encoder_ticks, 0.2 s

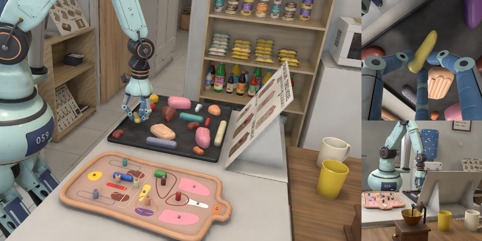R joints -30 25 126 -11 21 10, 310 194 51, 0 0 -100, 87 49 0, 23, tips 0 -21 147, 14 9 145, -16 11 146. Torso joints 255. Base. Camera 685 -869 582, -18 88 -43, 97 24 8
1712,2334,3486,1920,2290,2165,23,0,-21,147,14,9,145,-16,11,146,255,0,0,2048

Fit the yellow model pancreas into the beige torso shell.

1760,2298,3490,1951,2321,2279,8,0,-14,144,12,6,144,-11,3,143,255,0,0,2048
